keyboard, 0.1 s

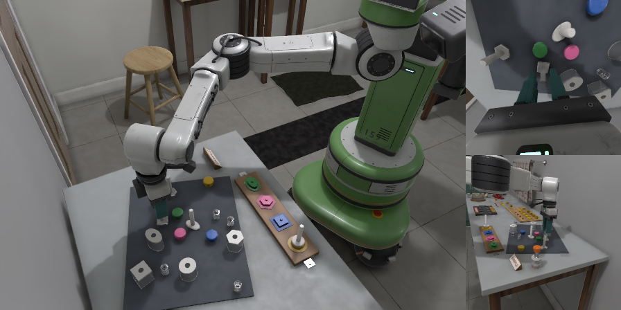R -180 738 559, 0 100 0, 44 0 -90, 27. Base. Camera 802, 0 70 71, 100 -1 0

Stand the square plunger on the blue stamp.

> f1 x19
